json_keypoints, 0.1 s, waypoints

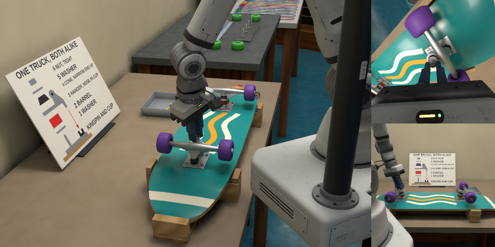R 300 279 963, 20 -16 -97, -32 92 -22, 13. Base. Camera -651 718 1489, 83 -36 -43, -41 -91 -3
{"arm": {"points": [275.9, 298.4, 1079.2, 305.1, 264.2, 966.7, 294.5, 294.6, 959.6]}, "base": [0.0, 0.0, 0.000]}

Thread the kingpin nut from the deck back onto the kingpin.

{"arm": {"points": [276.7, 296.3, 1074.1, 304.9, 264.7, 960.9, 296.1, 290.4, 955.0]}, "base": [0.8, 0.1, 0.000]}
